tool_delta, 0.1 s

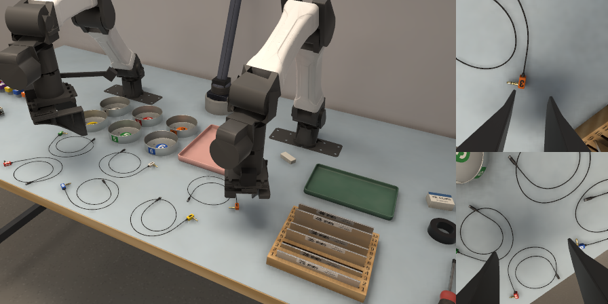R -328 463 788, 2 100 4, 49 2 -87, 75. L 56 534 640, 1 100 -5, 100 -1 0, 35. Camera 1378, 2 56 83, 100 -4 0

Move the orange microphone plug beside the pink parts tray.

L500500500500500500488
